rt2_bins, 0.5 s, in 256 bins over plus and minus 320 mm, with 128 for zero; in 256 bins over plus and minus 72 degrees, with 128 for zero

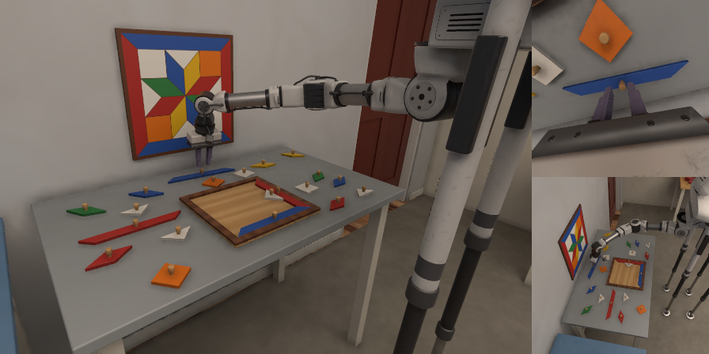R 904 216 58, 19 -2 -98, 11 99 0, 26. Base. Camera -56 736 449, 70 -60 -38, -64 -77 3

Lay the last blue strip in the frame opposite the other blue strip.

0 131 128 127 128 128 128 195 128 128 128
